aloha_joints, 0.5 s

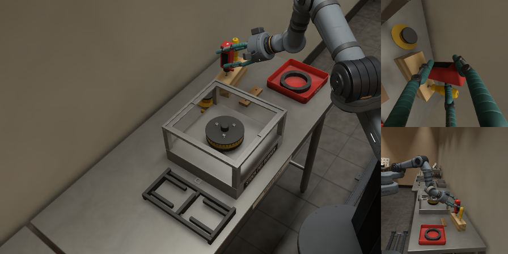R joints -13 92 63 101 108 59 -121, 501 -465 175, 74 -46 -49, 63 20 75, 60. Torso joints 860. Base. Camera 609 791 1087, 3 -69 -72, -100 3 -7
[-0.230, 1.611, 1.105, 1.757, 1.893, 1.027, -2.104, 0.47, 0.860, 0.000, 0.000, 0.000]

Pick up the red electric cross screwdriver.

[-0.215, 1.596, 0.829, 1.883, 1.805, 0.935, -1.904, 0.31, 0.860, 0.000, 0.000, 0.000]
